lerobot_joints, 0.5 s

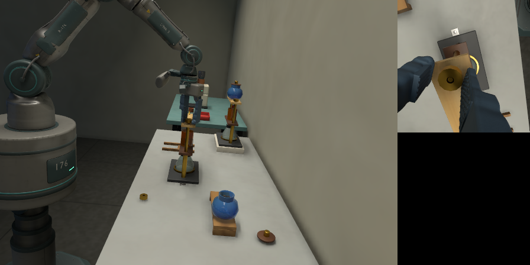R joints -28 31 98 0 51 -47, 528 261 260, 0 0 -100, -96 26 0, 38. Torso joints 179. Base. Camera 886 -836 557, -25 92 -29, 95 29 10
{"j1.pos": -27.7, "j2.pos": 30.9, "j3.pos": 97.8, "j4.pos": 0.0, "j5.pos": 51.4, "j6.pos": -47.0, "grip.pos": 42, "t1.pos": 178.9, "forward.pos": 0.0, "left.pos": 0.0, "turn_left.pos": 0.0}

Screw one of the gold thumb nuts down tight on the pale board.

{"j1.pos": -25.8, "j2.pos": 30.6, "j3.pos": 98.3, "j4.pos": 0.3, "j5.pos": 51.3, "j6.pos": -115.7, "grip.pos": 42, "t1.pos": 178.9, "forward.pos": 0.1, "left.pos": -0.1, "turn_left.pos": 0.0}
